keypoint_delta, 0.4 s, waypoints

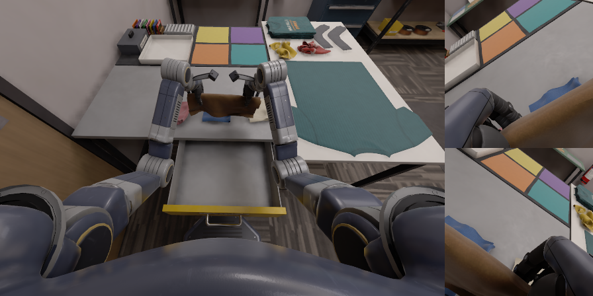R 104 479 517, -10 99 0, 0 0 100, 18, tips 14 26 125, 21 59 127, 5 59 126, -12 58 121, -27 52 110. L -94 478 519, 11 99 0, 0 0 -100, 18, tips 15 -28 124, 21 -63 126, 4 -60 126, -13 -53 122, -28 -55 109. Base. Head 0 60. Camera 1371, 0 87 50, 100 0 0

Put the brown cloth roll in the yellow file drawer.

R502500499501499516501499486t503522493i499487496m500493497r500498499l500500500 L503499499499500515499500486t502481494i500512497m501505497r500500500l500500500 B499495500 E501500
